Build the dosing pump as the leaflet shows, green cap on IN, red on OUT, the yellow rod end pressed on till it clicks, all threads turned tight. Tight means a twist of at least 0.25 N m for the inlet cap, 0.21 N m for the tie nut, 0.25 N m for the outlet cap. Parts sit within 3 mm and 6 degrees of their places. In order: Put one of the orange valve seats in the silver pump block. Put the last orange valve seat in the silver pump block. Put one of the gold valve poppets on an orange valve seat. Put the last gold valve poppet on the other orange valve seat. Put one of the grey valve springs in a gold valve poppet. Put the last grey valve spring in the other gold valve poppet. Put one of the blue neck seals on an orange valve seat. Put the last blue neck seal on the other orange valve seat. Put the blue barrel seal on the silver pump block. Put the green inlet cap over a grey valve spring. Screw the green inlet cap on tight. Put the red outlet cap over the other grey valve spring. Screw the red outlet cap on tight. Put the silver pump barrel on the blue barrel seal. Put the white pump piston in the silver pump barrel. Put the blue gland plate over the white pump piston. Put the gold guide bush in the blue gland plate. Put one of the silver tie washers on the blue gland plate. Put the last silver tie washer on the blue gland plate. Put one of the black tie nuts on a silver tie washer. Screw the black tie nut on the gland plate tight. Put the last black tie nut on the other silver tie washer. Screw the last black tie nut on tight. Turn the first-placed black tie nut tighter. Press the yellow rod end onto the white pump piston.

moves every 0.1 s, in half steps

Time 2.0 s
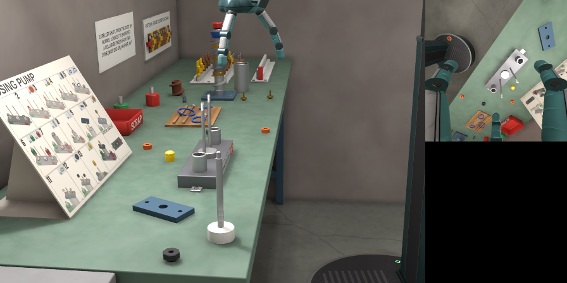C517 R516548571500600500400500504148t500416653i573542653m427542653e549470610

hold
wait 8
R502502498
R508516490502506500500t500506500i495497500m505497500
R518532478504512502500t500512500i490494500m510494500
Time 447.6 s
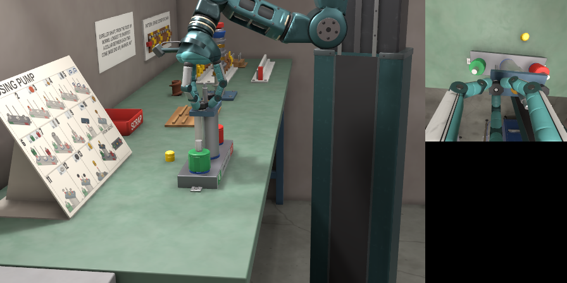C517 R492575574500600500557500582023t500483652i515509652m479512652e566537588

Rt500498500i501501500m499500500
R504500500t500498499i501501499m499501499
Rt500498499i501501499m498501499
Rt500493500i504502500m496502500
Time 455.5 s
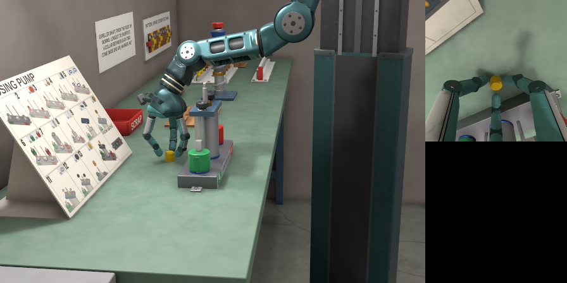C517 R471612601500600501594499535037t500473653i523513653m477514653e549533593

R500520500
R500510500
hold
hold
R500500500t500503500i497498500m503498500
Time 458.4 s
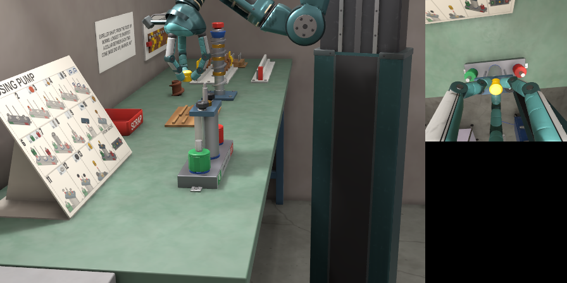C517 R487560588499600500570500571018t500482652i515508653m485509652e555535591

R562470471502484499500
R546486480501488497500
R526504488501492497500
R509518495
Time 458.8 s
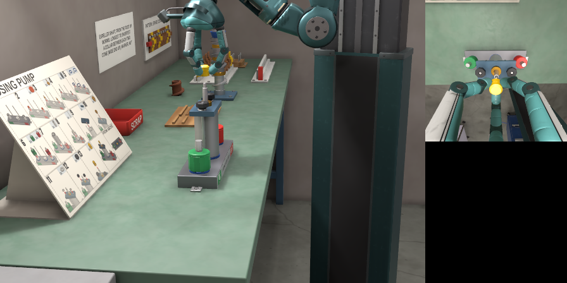C517 R495558585500600501564499577018t500482652i515508653m485509652e561536590

R502516499
hold
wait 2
R498502501t500519490i476486484m524485484
R497504504t500524486i471483477m529482478
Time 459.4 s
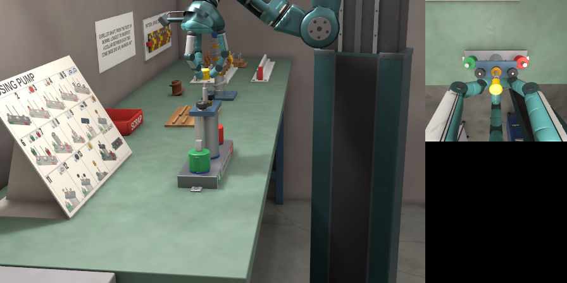C517 R495560585500600501564499577017t500482652i515508652m485509652e562536590

R497512504i470482477m530482478
R499518503
R502522499i471483478m529482478
R501522497
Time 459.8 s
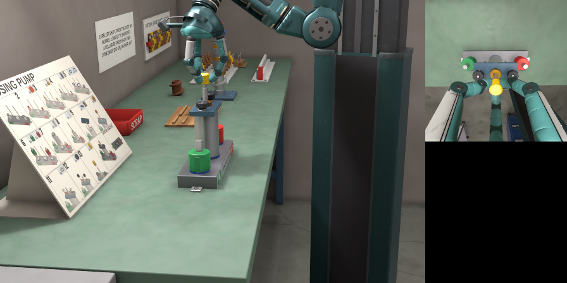C517 R495563585500600501564499577017t500483652i514508652m485508652e564536589

R499520498
R500520500
R500522500
R500528500
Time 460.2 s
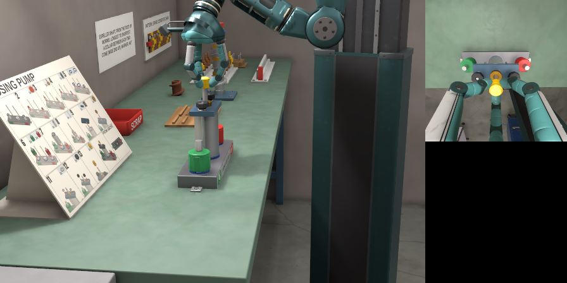C517 R495565585499600501564500577016t500483651i514508652m486508651e565536589

R500528500
hold
R499514498
R499506498
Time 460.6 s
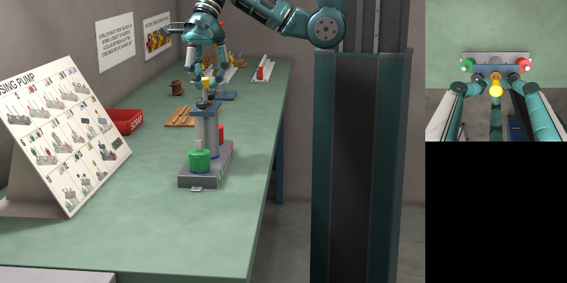C517 R495566585499600501564500577016t500484651i514508651m486508651e565537589

R499500498
R500494500
hold
hold
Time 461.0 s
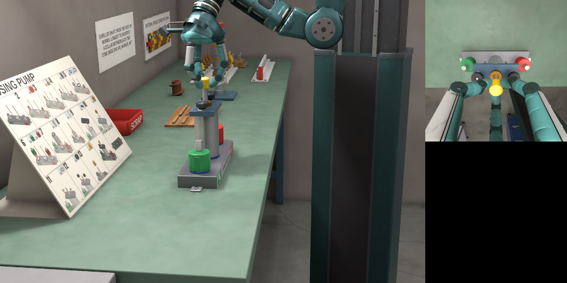C517 R495565585500600501564499577016t500483651i514508652m485508652e565537589

Rt500518491i477487485m523486485
R500496500t500506497i491495496m509495496
Rt500499500i501500500m499500500
R499498498t500499500
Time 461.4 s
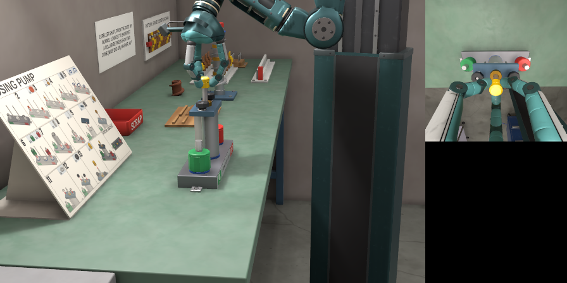C517 R495565585500600501564499577019t500482652i515509652m485509652e564537589

Rt500499499i501501499m499501499
Rt500498499i501501499m499501499
Rt500495500i505503500m495503500
Rt500488501i512507500m489507500
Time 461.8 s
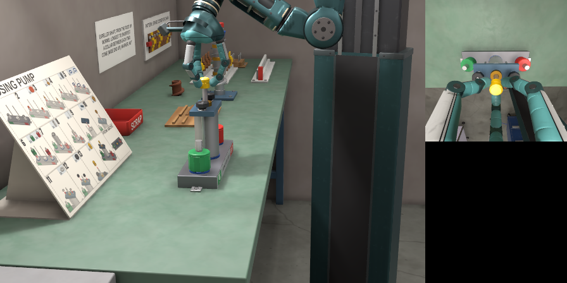C517 R495565585500600501564499577025t500479651i518510652m482510652e564537589

Rt500484501i515508501m486508501
Rt500487500i512507500m488507500
Ri507504500m493504500
Rt500497500
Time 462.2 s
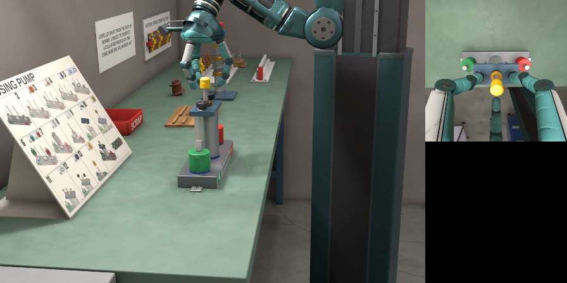C517 R495565585500600501564499577057t500463652i532518652m468518652e564537589

hold
hold
R500498500
hold
R500496500
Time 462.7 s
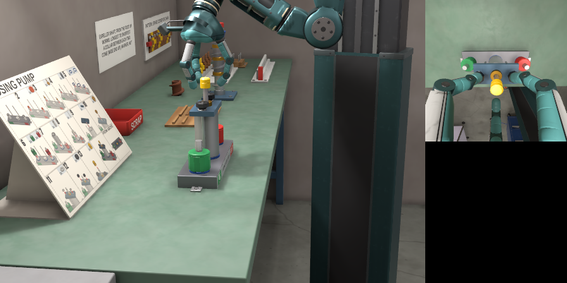C517 R495564585500600501564499577059t500462652i533519652m467519652e564537589

R502484499
R504468500
R516456500
R530454502
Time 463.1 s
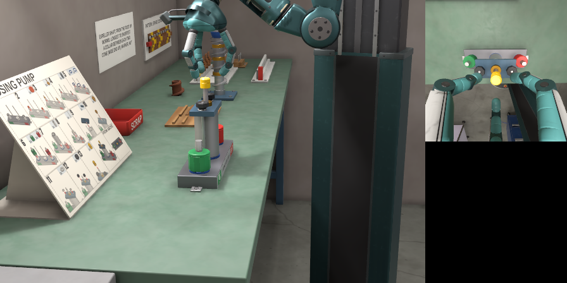C517 R497557585500600501564499577059t500462652i533519652m467519652e563536589

R549458503
R560464501
R553474501
R539482501
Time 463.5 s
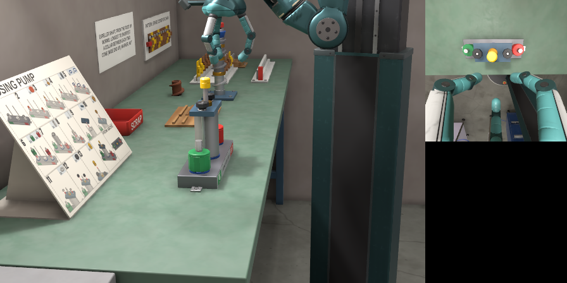C517 R508550585499600501564499577059t500462652i533519652m467519652e567537589

R519490501
hold
hold
hold
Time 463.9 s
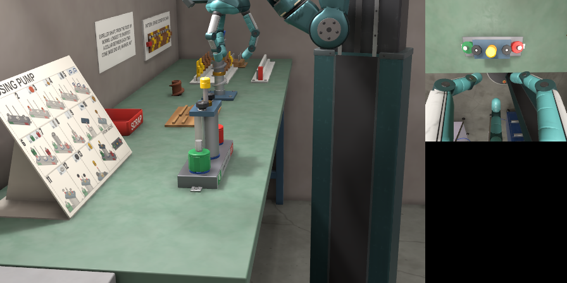C517 R510549585500600501564499577059t500462652i533519652m467519652e568537589

hold
hold
hold
hold
hold
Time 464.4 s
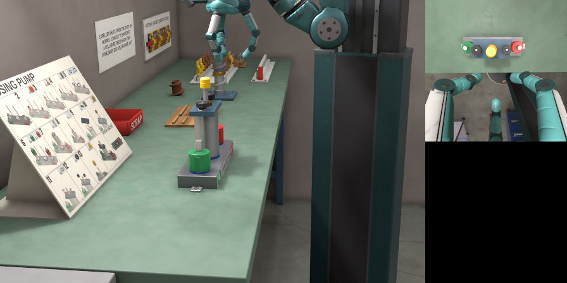C517 R510549585500600501564499577059t500462652i533519652m467519652e568537589

hold
hold
hold
hold
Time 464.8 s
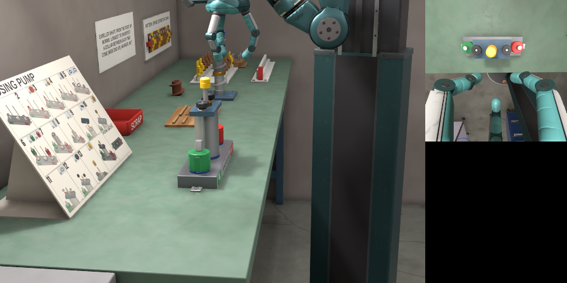C517 R510549585500600501564499577059t500462652i533519652m467519652e568537589

hold
hold
hold
hold
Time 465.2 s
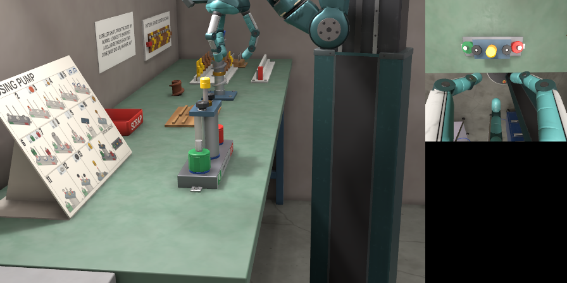C517 R510549585500600501564499577059t500462652i533519652m467519652e568537589

done
